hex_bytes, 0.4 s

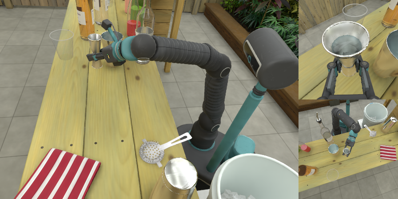R -161 446 677, -76 48 44, 51 1 86, 26. Camera 1499, 7 69 72, 99 -10 0

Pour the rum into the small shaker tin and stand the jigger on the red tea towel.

87E8CF975688856AD6FFF
